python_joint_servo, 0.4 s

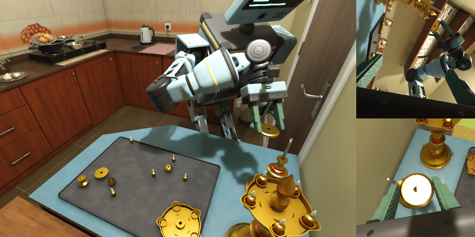R joints 109 45 -58 115 -126 104 67, 577 -251 273, 62 -13 -77, -21 -98 -1, 56. L joints 9 10 -32 130 -103 24 -154, 348 -37 122, 54 -82 21, 2 26 96, 110. Torso joints 379. Base. Camera 858 -633 578, -77 31 -56, 38 93 -1
right.servo_j([1.894, 0.793, -1.009, 2.014, -2.205, 1.809, 1.171])
right.gripper.move(0.056)
left.servo_j([0.163, 0.175, -0.550, 2.270, -1.792, 0.427, -2.684])
left.gripper.move(0.110)
torso.move(0.379)
base.move(0.000, 0.000, 0.000)

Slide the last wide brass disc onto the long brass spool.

right.servo_j([1.925, 0.682, -1.035, 1.858, -2.214, 1.704, 1.031])
right.gripper.move(0.046)
left.servo_j([0.163, 0.175, -0.550, 2.272, -1.794, 0.428, -2.683])
